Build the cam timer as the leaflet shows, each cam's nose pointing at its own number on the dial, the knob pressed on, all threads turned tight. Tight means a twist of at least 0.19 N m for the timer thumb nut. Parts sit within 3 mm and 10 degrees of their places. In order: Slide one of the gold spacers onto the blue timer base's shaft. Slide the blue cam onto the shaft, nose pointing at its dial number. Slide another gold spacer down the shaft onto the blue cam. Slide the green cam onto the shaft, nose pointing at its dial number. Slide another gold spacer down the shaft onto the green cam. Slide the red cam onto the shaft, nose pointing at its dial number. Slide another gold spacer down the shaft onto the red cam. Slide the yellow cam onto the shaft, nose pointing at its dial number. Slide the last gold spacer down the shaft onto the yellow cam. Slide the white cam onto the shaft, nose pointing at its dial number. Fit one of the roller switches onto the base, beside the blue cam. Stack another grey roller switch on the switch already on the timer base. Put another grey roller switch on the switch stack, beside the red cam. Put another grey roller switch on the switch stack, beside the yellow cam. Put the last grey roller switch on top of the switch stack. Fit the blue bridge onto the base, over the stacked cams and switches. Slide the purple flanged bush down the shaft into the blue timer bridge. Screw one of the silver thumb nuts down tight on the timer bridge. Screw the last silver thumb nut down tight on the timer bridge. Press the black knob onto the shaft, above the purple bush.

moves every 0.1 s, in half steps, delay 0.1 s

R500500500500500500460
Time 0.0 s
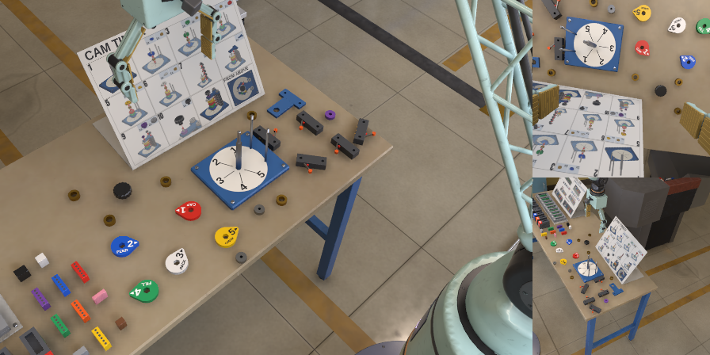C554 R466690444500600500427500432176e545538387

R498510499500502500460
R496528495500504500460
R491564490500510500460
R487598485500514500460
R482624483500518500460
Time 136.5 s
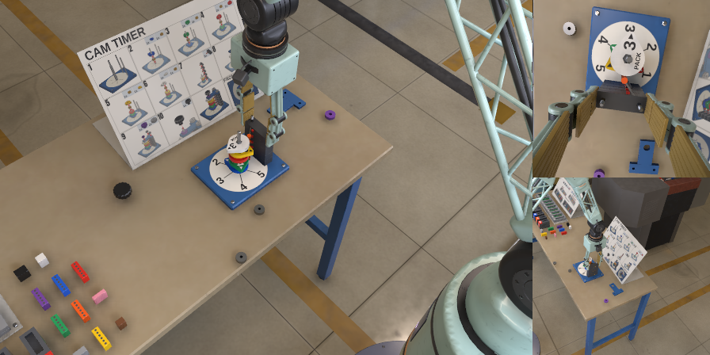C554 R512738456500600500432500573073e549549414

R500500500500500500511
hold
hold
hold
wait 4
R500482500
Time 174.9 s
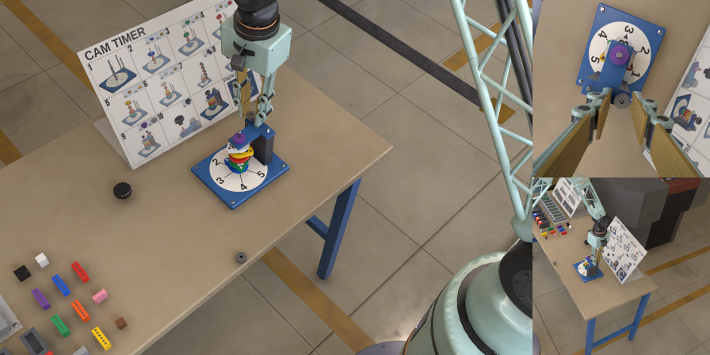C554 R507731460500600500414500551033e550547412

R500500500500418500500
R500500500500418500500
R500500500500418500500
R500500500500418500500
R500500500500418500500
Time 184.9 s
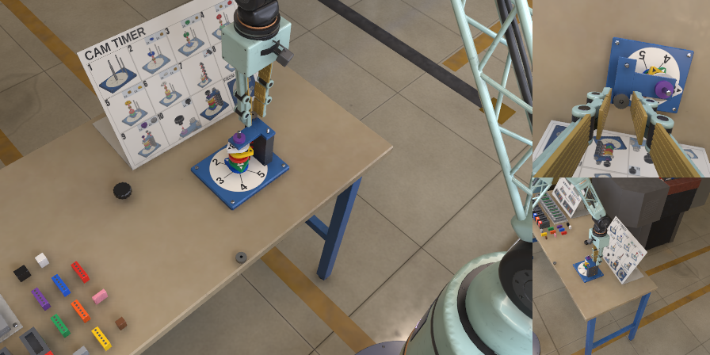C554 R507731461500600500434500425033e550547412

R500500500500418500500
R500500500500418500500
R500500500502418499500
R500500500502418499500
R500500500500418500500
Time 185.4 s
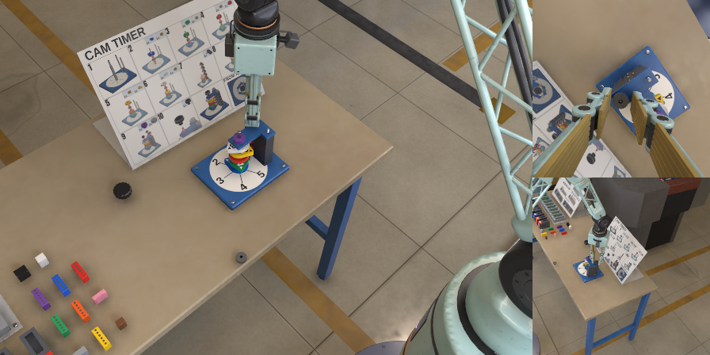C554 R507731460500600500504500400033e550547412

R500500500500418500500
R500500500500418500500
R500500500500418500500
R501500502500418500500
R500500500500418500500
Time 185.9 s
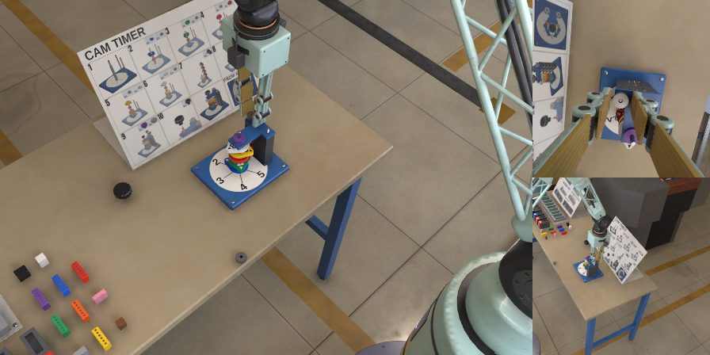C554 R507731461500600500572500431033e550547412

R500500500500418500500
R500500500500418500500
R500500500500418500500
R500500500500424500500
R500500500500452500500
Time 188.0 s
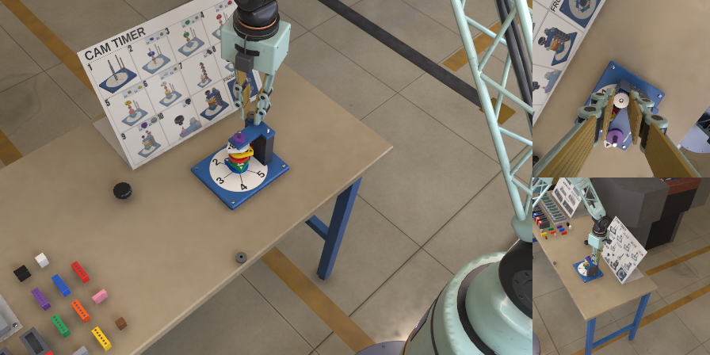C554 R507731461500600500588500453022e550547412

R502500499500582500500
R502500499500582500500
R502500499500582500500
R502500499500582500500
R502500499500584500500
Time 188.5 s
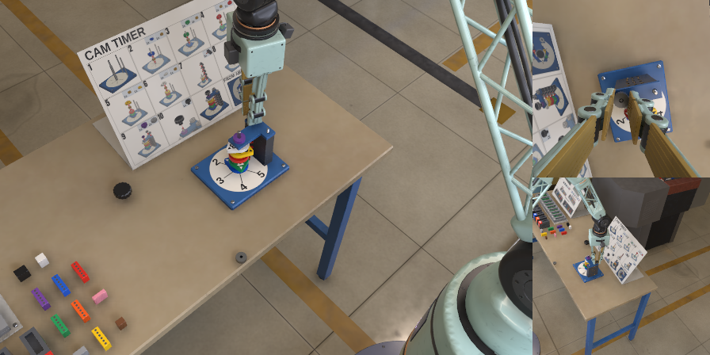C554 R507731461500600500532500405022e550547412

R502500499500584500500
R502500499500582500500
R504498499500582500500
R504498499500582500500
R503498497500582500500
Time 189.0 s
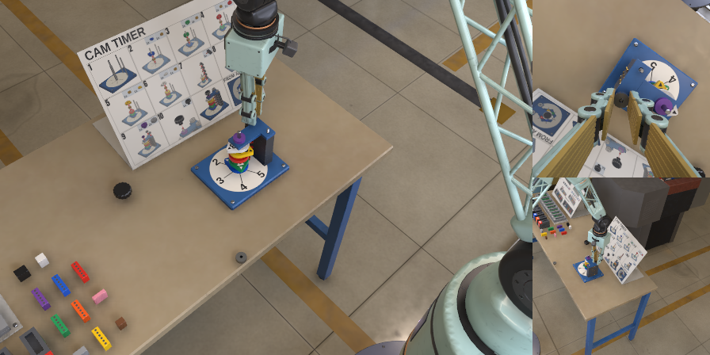C554 R507731461500600500457500410022e550547412

R501498498500582500500
R501498498498582501500
R501498498498584501500
R501498498498584501500
R501498498498582501500
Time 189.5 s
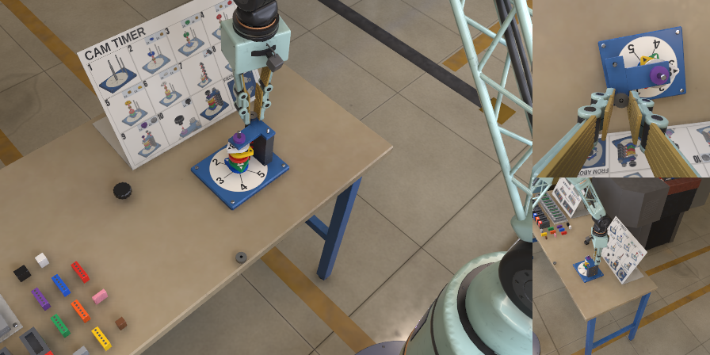C554 R507731461500600501406500465022e550547412

R501498498498582501500
R501498498498582501500
R501498498498582501500
R501498498500582500500
R501498498500582500500
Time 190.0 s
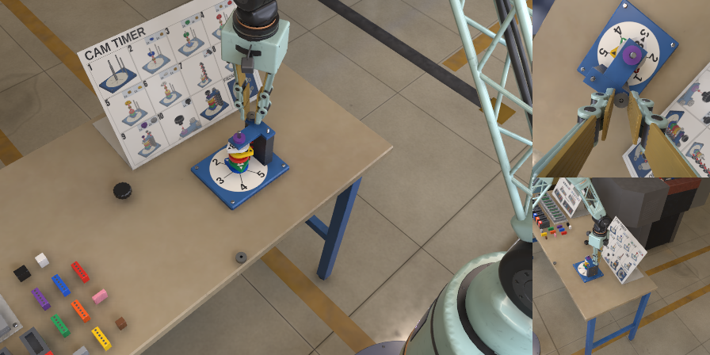C554 R507731461500600500408500539022e550547412

R499498498498582501500
R499498498498582501500
R499498498500584500500
R499498498500582500500
R499498498501582502500
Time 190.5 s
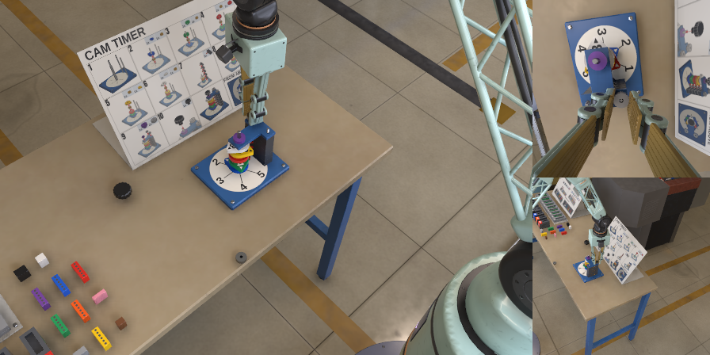C554 R507731461501600500461500592022e550547412

R499498498501582502500
R499498498500582500500
R499498498500582500500
R499498498500582500500
R499498498500576500511
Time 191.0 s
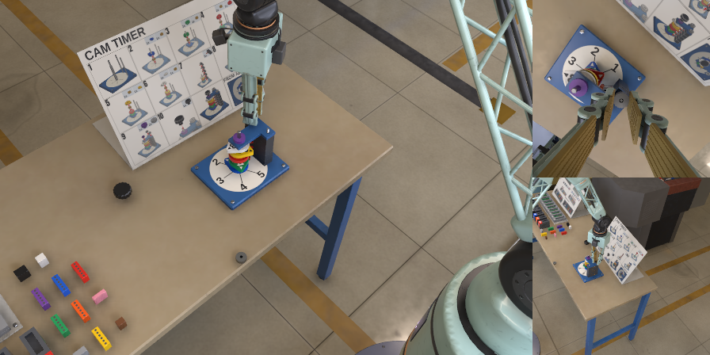C554 R507731461500600500536500593022e550547412

R500498500500548500500
R500498500500518500500
hold
hold
hold
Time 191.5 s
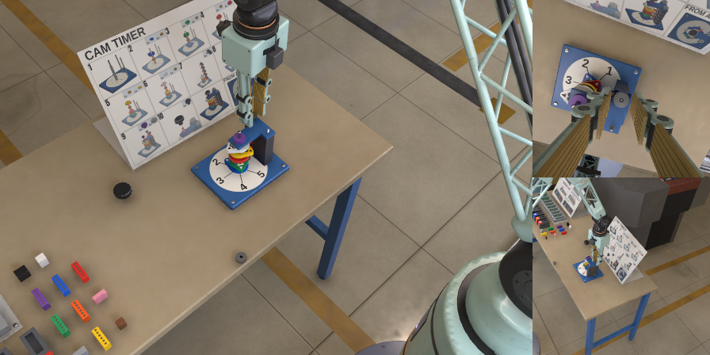C554 R507731461500600500561500579033e550547412

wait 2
R500500500500468500500
R500500500500434500500
R500500500500420500500
R500500500500420500500
R500500500500420500500
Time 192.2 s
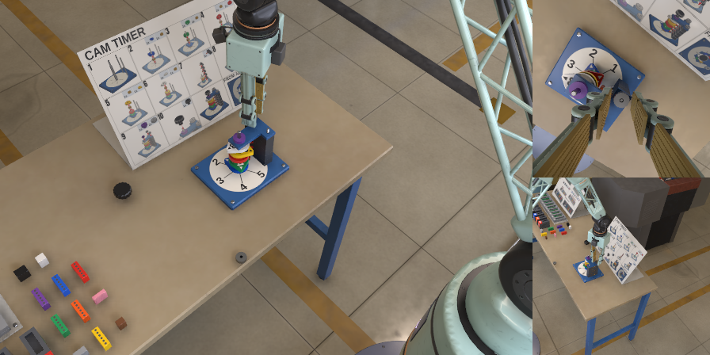C554 R507731461500600500527500596033e550547412

R500500500500420500500
R500500500500420500500
R500500500500420500500
R500500500500422500500
R500500500500422500500
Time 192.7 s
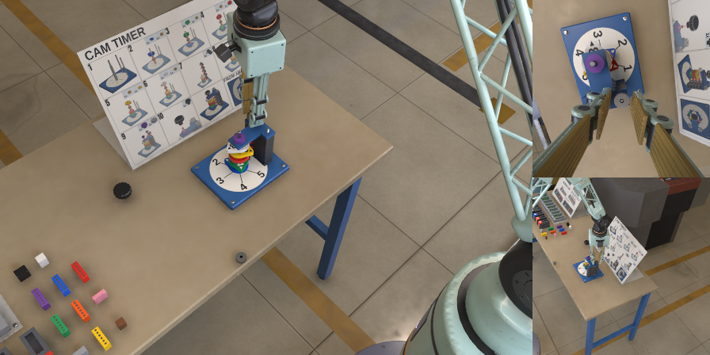C554 R507731461500600500455500589033e550547412

R500500500500422500500
R500500500500420500500
R500500500500420500500
R500500500499422498500
R500500500499422498500
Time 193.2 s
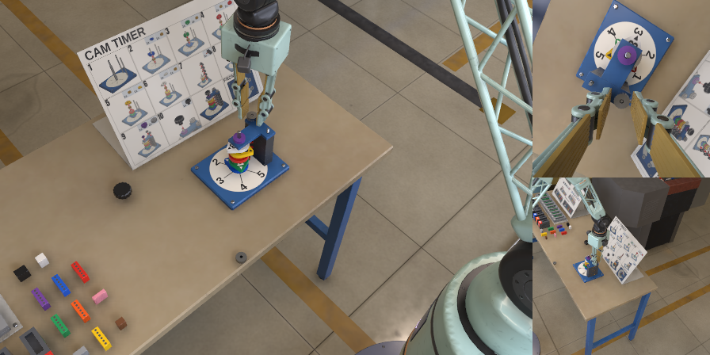C554 R507731461500600500407500536033e550547412

R498500501500420500500
R500500500500420500500
R500500500500422500500
R500500500500422500500
R500500500500420500500
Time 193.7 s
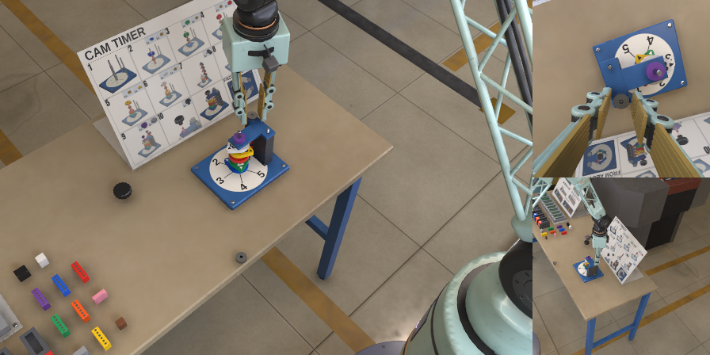C554 R507731460500600500406500465033e550547412

R500500500500420500500
R500500500500422500500
R500500500500422500500
R500500500500420500500
R500500500500420500500
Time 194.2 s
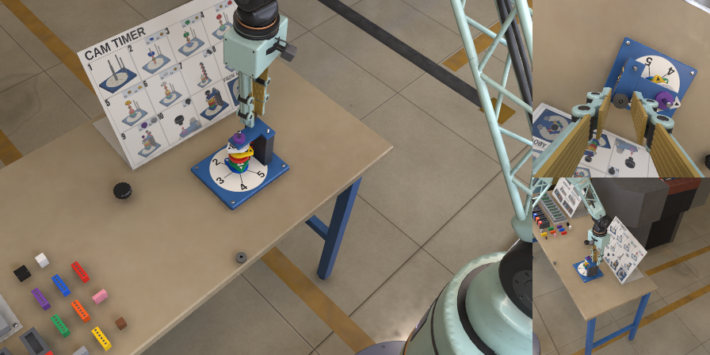C554 R507731460500600500454500411033e550547412

R500500500500420500500
R500500500500422500500
R500500500500422500500
R500498500500420500500
R500500500500420500500
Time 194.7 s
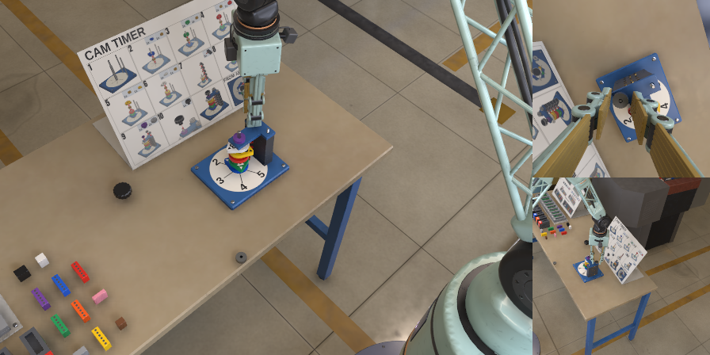C554 R507731460500600500526500403033e550547412

R500500500500422500500
R500500500500426500500
R500500500500454500500
R500500500500484500500
hold
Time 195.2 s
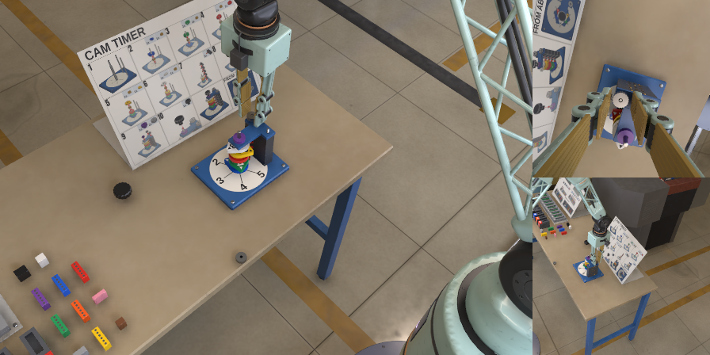C554 R507730460500600500579500438033e550547412

R500500500500500500467
hold
hold
hold
hold
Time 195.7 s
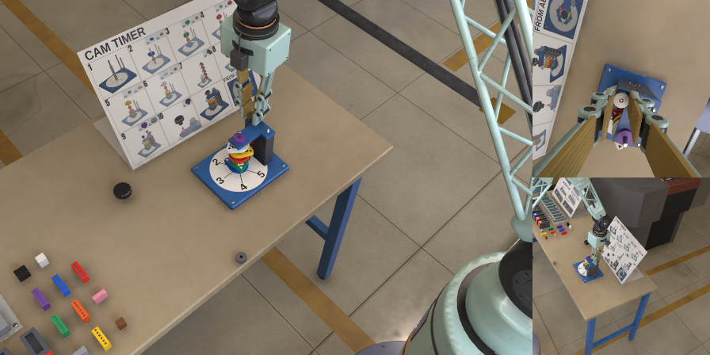C554 R507731461500600500579500439022e550547412

hold
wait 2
R502500499500532500500
R502500499500564500500
R502500499500578500500
R502498499500578500500
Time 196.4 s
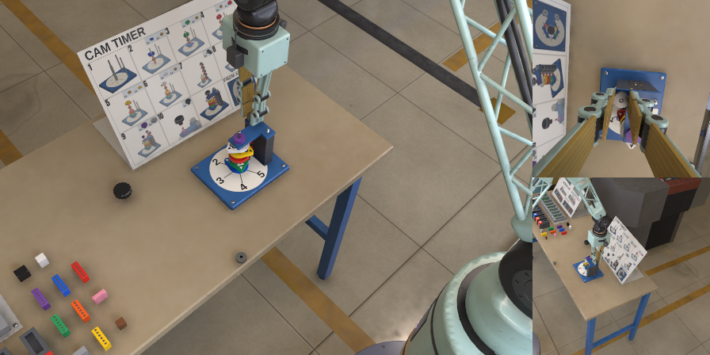C554 R507731461500600500558500419022e550547412

R502498499500578500500
R502498499500578500500
R502498499500578500500
R502498499500578500500
R502498499500580500500
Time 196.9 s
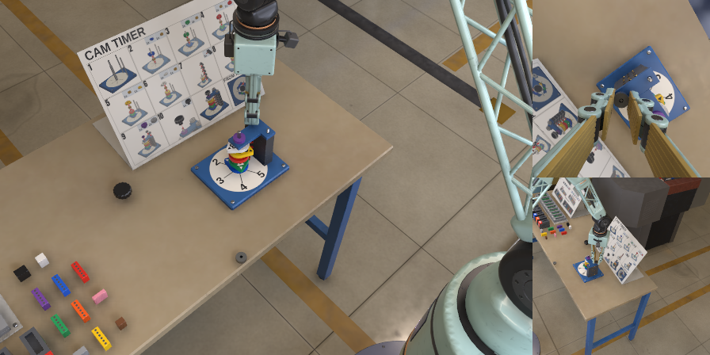C554 R507731461500600500491500400022e550547412

R502498499500580500500
R501498498500578500500
R501498498500574500500
R501498498500558500500
R501498498500538500500
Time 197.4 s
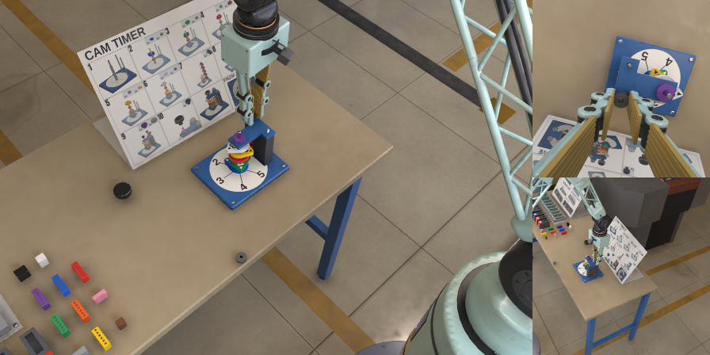C554 R507731461500600500430500429022e550547412

R501498498500528500500
R501498498500526500500
R501498498498526501500
R501498498498530501500
R501498498500548500500
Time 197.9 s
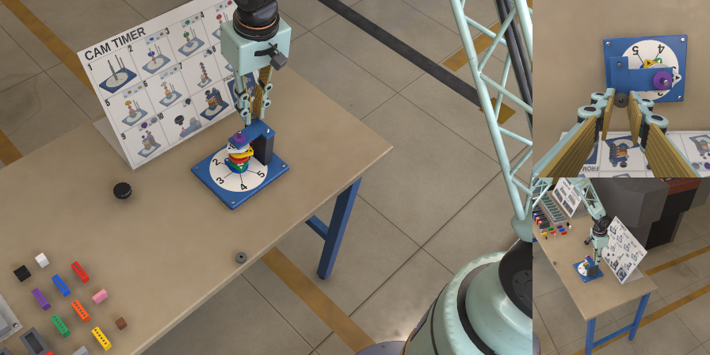C554 R507731461500600500414500449022e550547412

R501498498500564500500
R501498498498564501500
R501498498498554501500
R501498498498548501500
R501498498500544500500
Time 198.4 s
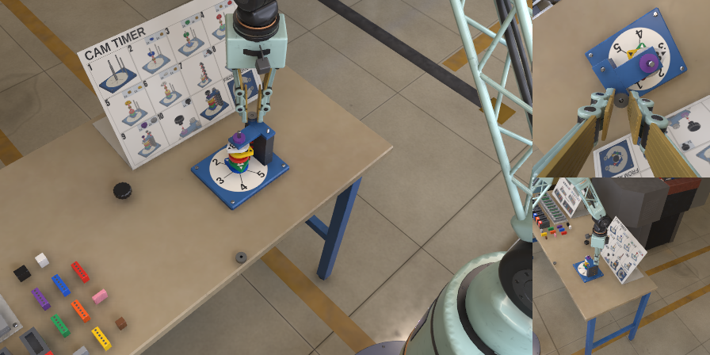C554 R507731461500600500400500497022e550547412

R501498498500534500500
R501498498498524501500
R501498498498518501500
R501498498500516500500
R501498498500516500500
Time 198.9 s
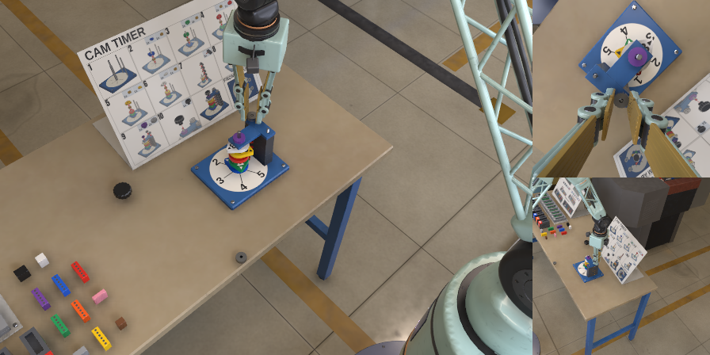C554 R507731461500600500403500522022e550547412

R501498498500518500500
R501498498498528501500
R499498498498538499500
R501498498498534501500
R499498498500524500500
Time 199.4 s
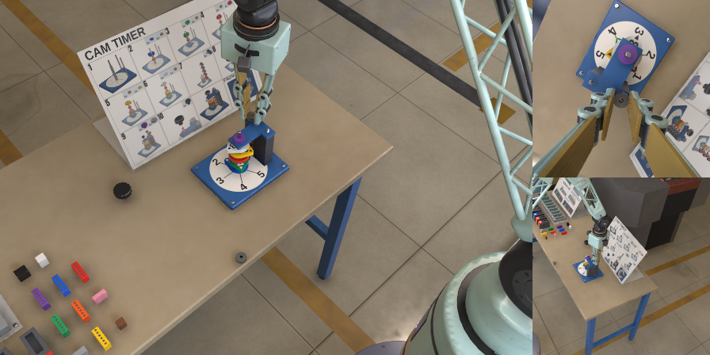C554 R507731461500600500410500544022e550547412

R501498498500518500500
R499498498500516500500
R499498498498516501500
R499498498500520500500
R501498498500530500500
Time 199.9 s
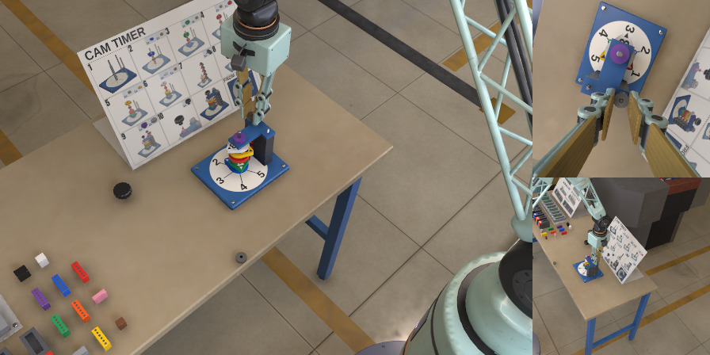C554 R507731461500600500418500557022e550547412

R499498498500540500500
R499498498498546501500
R499498498498546501500
R499498498498536501500
R499498498500526500500
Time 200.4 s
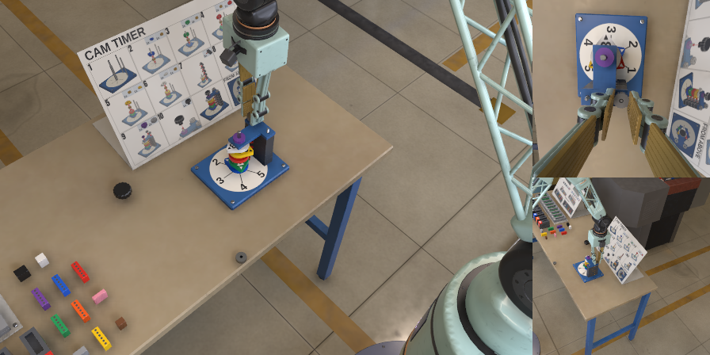C554 R507731461500600500442500582022e550547412

R500500500500496500500
hold
hold
R500500500500500500500
hold
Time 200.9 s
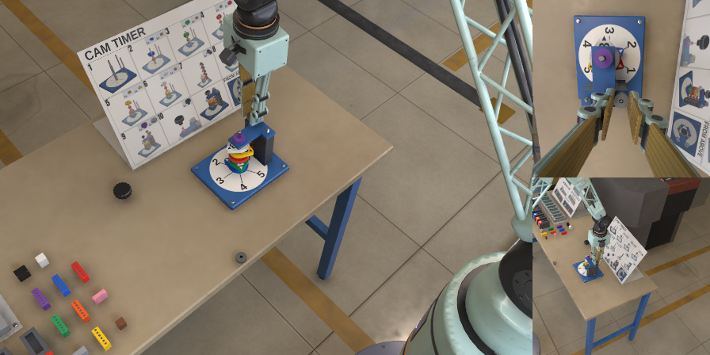C554 R507731461500600500442500582022e550547412

R500500500500504500500
R500500500500522500500
R500500500500538500500
R500500500500490500500
hold
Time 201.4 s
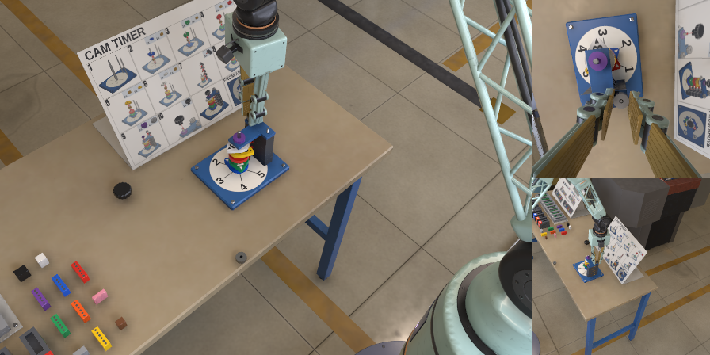C554 R507731461500600500453500588023e550547412

hold
hold
hold
R500500500500500500512
hold
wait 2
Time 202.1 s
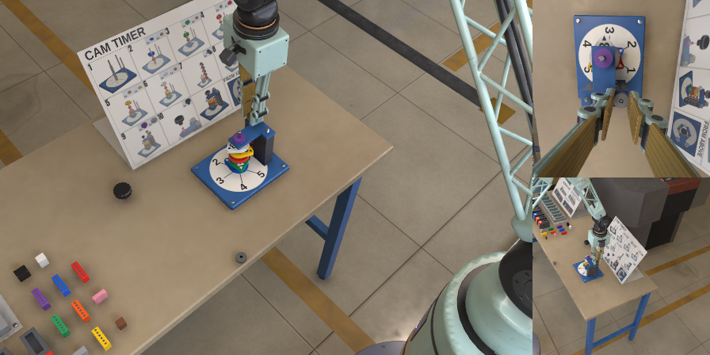C554 R507731461500600500442500581026e550547412

hold
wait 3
R500482500
R499460498
R499430490500492500500
R500418479500482500504
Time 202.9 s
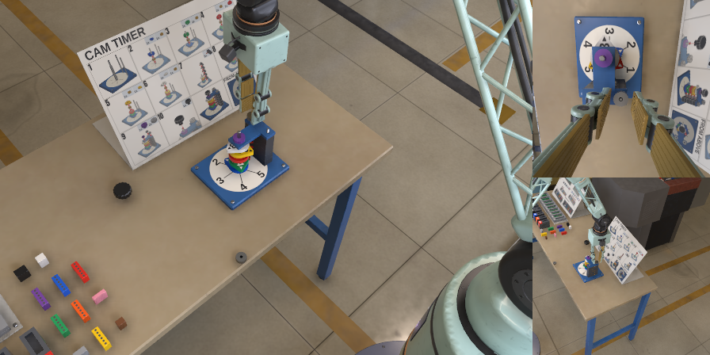C554 R507727461500600500442500582034e552545410

R498436461499466498500
R496472445499452498500
R493512429498438499500
R497534415498428499500
R496544411498422499500
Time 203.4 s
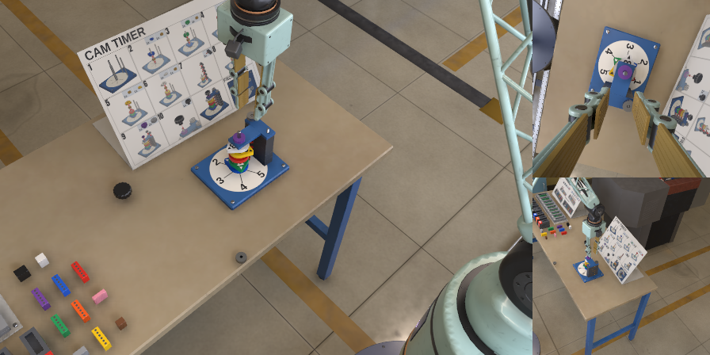C554 R506715449500600501418500557038e556537398

R493546410498420499500
R495544409498422501500
R495544408498422501500
R495544409498422501500
R493542410496422501500
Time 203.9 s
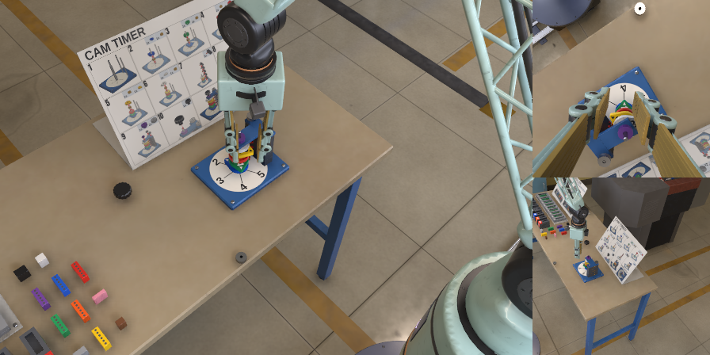C554 R505727425500600501401501488038e547538391

R495544409496420501500
R495544409496420499500
R495544409496422499500
R496542411496424501500
R496540420498430501500
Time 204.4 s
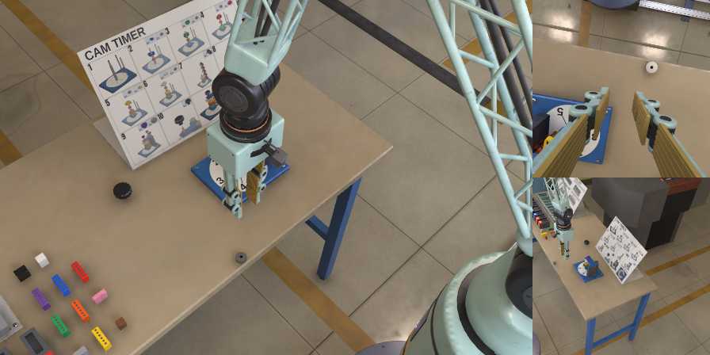C554 R503739402501600501435501424038e535542383

R498538432498440501500
R497536449496456499500
R500534465496470499500
R497532484498486501500
R498526494
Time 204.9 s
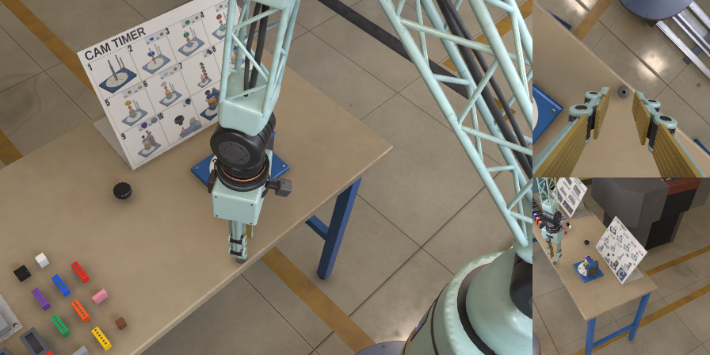C554 R503749385500600501479501402038e522548376

R500516500
hold
hold
hold
R500512500
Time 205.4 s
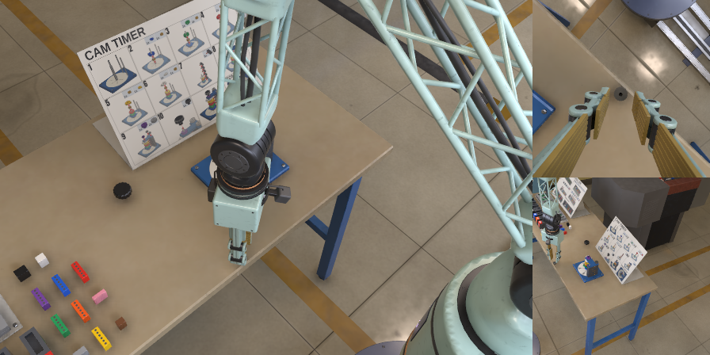C554 R503753385500600500480500402038e519551377

R502522501
R501534502
R501536502
R500530500
R500520500
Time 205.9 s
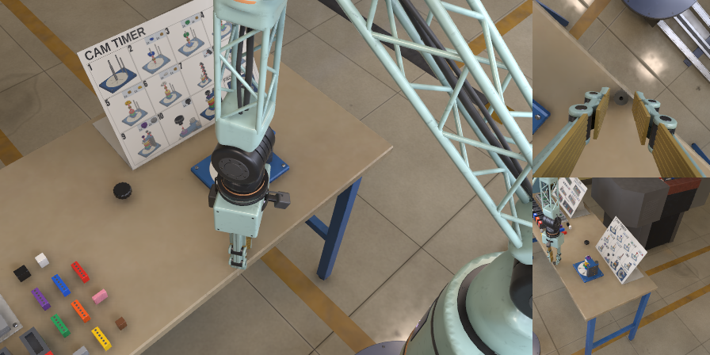C554 R503759385500600500480500402038e514557380

R500508500
R500504500
hold
R500500500500500500474
R500500500
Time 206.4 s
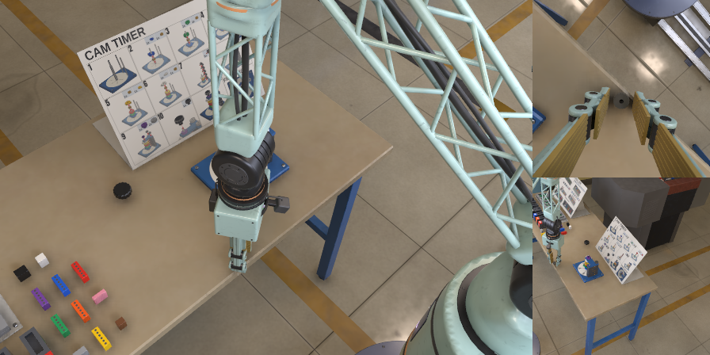C554 R503762385500600500480500402038e512559381

hold
hold
hold
hold
hold
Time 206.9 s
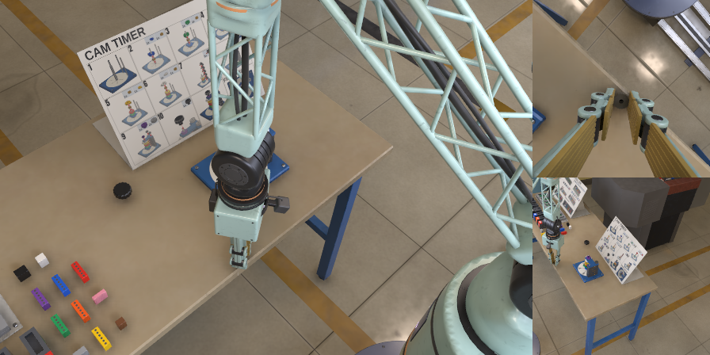C554 R503762385500600500480500402022e512559381

hold
R500484500500498500500
R502466506500494500500
R505450524500478500500
R509446543500458500500
R511452555499444498500
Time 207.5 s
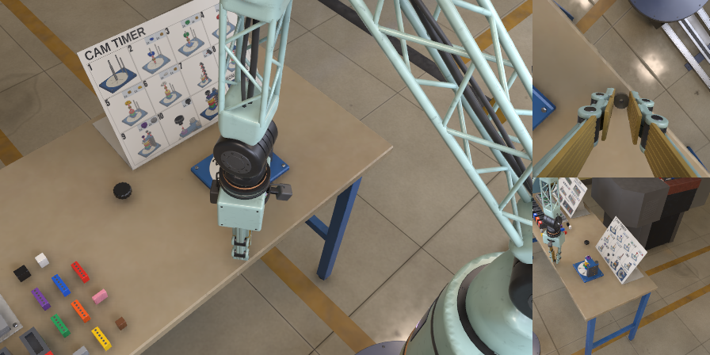C554 R503754388500600500492500400022e518554380

R513460563499438498500
R512464567502436499500
R515464569502434499500
R513464569502432499500
R514466571502432499500
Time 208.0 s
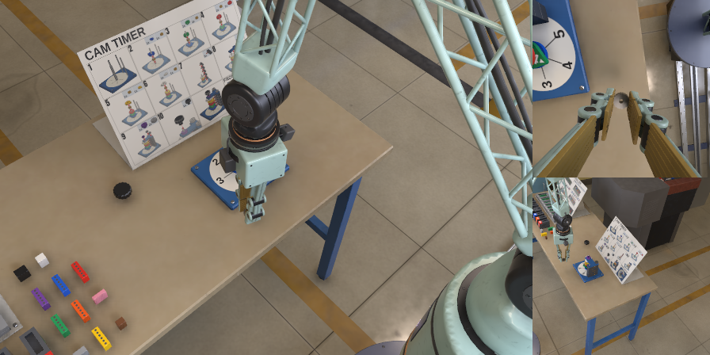C554 R507743405499600499548500412022e533546388

R515464569502432499500
R515462569504432499500
R515464571504430499500
R514464573504430499500
R516462572502430499500
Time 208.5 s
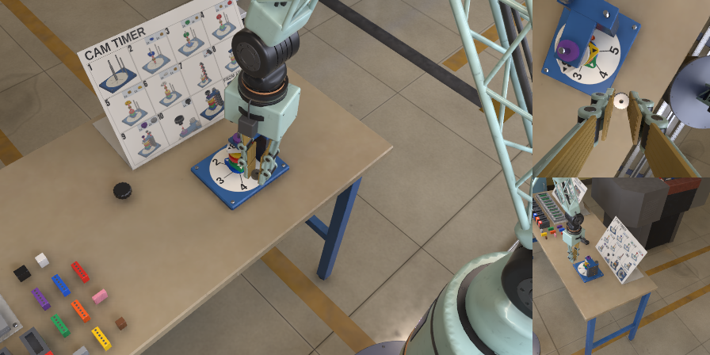C554 R511734423499600499591500458022e545541395

R514464571502430499500
R515464571504430499500
R515464571504430499500
R512468567504434499500
R512480559502442499500
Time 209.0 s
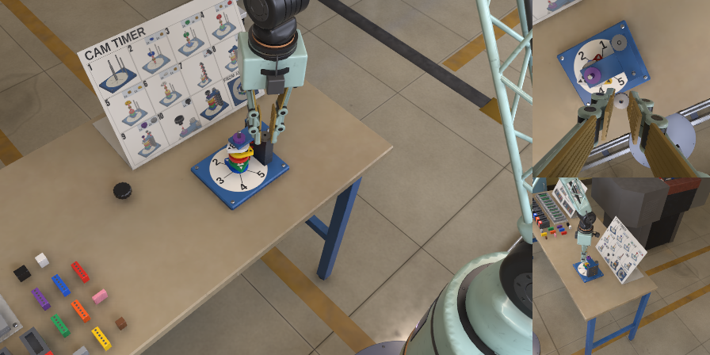C554 R515724442499600499598501521022e556537400

R510498545502454499500
R506512532504470499500
R502522514504486499500
R501522504
hold
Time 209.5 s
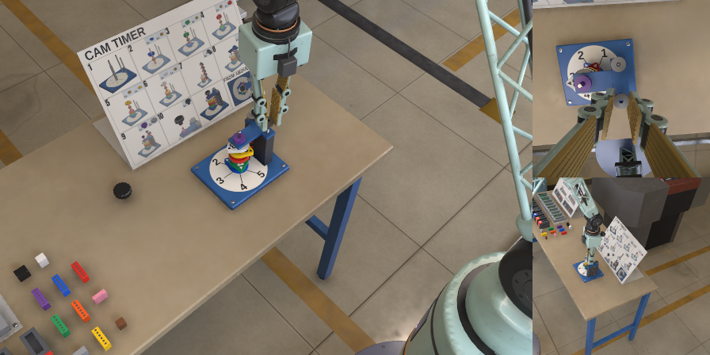C554 R516725451500600500587500550022e557539405

hold
hold
hold
R500508500
R500512500
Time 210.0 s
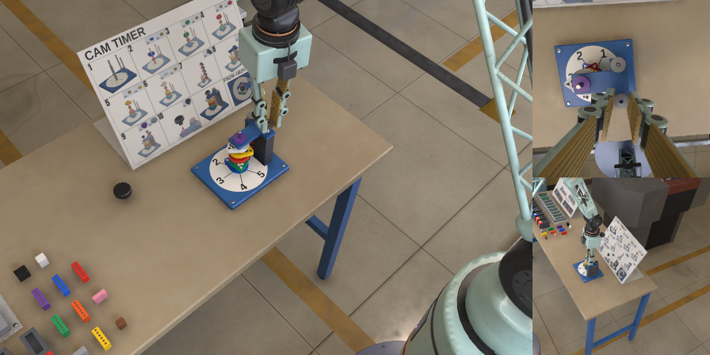C554 R516726451500600500587500549022e556540405

R500516500
R500514500
R500514500
R500512500
hold
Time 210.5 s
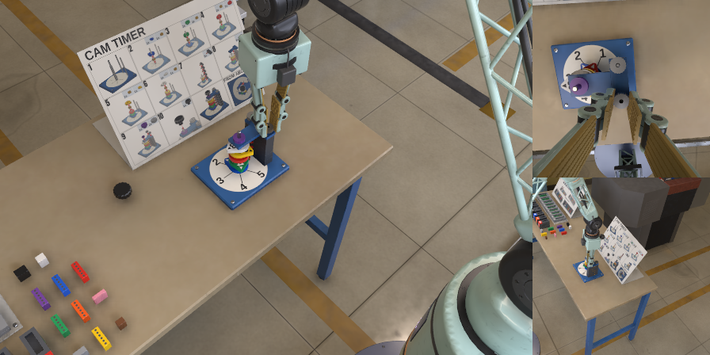C554 R516730451500600500587500549022e554542408

hold
R500504500500534500500
R500504500500568500500
R500504500500584500500
R500504500500584500500
